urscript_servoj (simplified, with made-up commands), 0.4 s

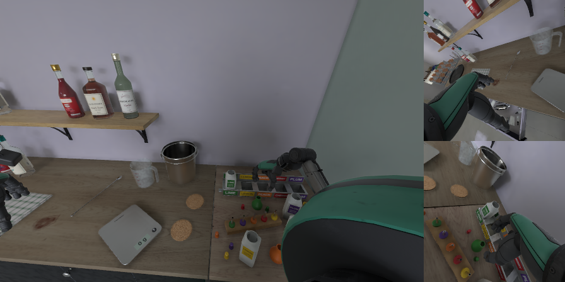R joints -16 29 45 114 50 -84 -23, 333 -509 186, -1 -1 -100, 100 1 -1, 55, tips 15 12 124, 24 81 125, 6 82 125, -10 40 65, -21 38 59. L joints 45 22 -18 97 23 -97 20, 572 207 321, 0 0 -100, -100 0 0, 96, tips 15 12 123, 21 -106 124, 4 -106 125, -13 -107 122, -28 -104 102. Torso joints 430. Base. Head -36 29. Camera 76 -53 656, 71 -51 -49, -58 -81 0
right: servoj([-0.2727, 0.4980, 0.7848, 1.9850, 0.8768, -1.4647, -0.4017])
right: rq_move(109)
right: set_thumb([0.015, 0.012, 0.124])
right: set_index([0.024, 0.081, 0.125])
right: set_middle([0.006, 0.082, 0.125])
right: set_ring([-0.010, 0.040, 0.065])
right: set_little([-0.021, 0.038, 0.059])
left: servoj([0.7818, 0.3839, -0.3223, 1.6871, 0.4093, -1.6883, 0.3448])
left: rq_move(0)
left: set_thumb([0.015, 0.012, 0.123])
left: set_index([0.021, -0.106, 0.124])
left: set_middle([0.004, -0.106, 0.125])
left: set_ring([-0.013, -0.107, 0.122])
left: set_little([-0.028, -0.104, 0.102])
set_torso([0.430])
set_base([0.000, 0.000, 0.0000])
set_head([-0.6228, 0.5037])

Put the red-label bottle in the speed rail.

right: servoj([-0.4924, 0.3343, 1.0749, 2.1256, 1.0421, -1.5250, -0.5744])
right: set_index([0.024, 0.082, 0.125])
right: set_ring([-0.010, 0.040, 0.066])
right: set_little([-0.021, 0.039, 0.059])
left: servoj([0.7823, 0.3838, -0.3232, 1.6866, 0.4084, -1.6880, 0.3449])
